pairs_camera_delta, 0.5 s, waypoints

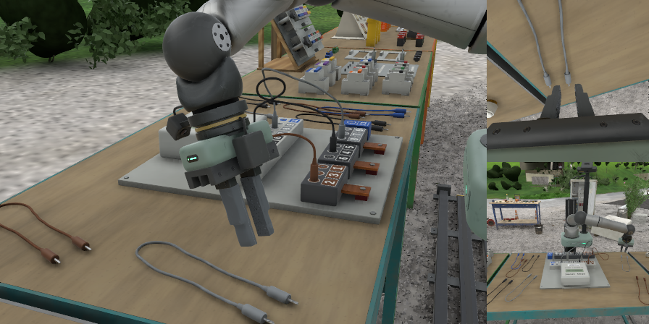R 14 81 606, 30 95 11, 66 -29 69, 22. Base. Camera 1170, -1 -94 -35

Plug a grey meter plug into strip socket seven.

position x=+20 y=+65 z=+7 rotation rx=-16.2 ry=+5.4 rz=-16.4 | base forward=+0 left=+0 turn_left=+0.0
